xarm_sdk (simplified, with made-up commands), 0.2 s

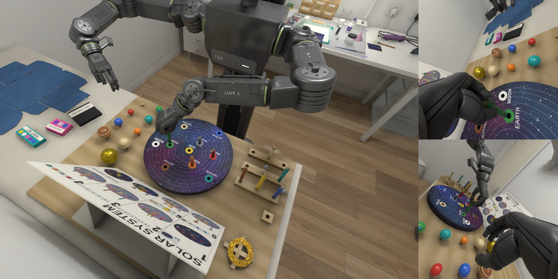R 453 -337 1012, 15 29 -95, 43 84 33, 30, tips 13 18 104, 20 60 105, 5 61 105, -8 34 55, -18 33 50. L 494 -79 955, 1 -1 -100, -63 78 -1, 6, tips 12 -29 104, 17 -47 105, 4 -47 104, -8 -33 56, -18 -33 50. Base. Camera 847 221 1488, -57 -23 -79, -45 89 6
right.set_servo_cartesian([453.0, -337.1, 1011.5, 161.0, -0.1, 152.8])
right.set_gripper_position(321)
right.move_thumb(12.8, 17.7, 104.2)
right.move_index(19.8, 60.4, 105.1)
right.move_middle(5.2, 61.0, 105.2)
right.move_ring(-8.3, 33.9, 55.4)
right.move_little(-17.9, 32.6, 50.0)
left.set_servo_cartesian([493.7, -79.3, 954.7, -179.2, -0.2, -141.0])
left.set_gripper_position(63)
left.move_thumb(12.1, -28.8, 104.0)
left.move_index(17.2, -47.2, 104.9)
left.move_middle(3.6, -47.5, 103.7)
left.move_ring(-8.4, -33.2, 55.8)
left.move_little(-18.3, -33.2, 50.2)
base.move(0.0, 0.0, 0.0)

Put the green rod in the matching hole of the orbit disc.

right.set_servo_cartesian([452.8, -336.7, 1011.7, 161.0, -0.1, 152.8])
right.move_thumb(12.8, 17.4, 104.6)
right.move_index(20.6, 60.8, 105.6)
right.move_middle(5.7, 61.0, 105.3)
right.move_ring(-8.5, 34.1, 55.5)
right.move_little(-17.9, 32.2, 50.8)
left.set_servo_cartesian([494.6, -78.9, 951.3, -178.8, 0.0, -141.0])
left.set_gripper_position(0)
left.move_thumb(11.3, -33.2, 102.7)
left.move_index(17.1, -46.5, 104.6)
left.move_middle(3.8, -44.3, 102.1)
left.move_little(-18.1, -33.2, 50.2)
base.move(0.2, 0.0, 0.0)
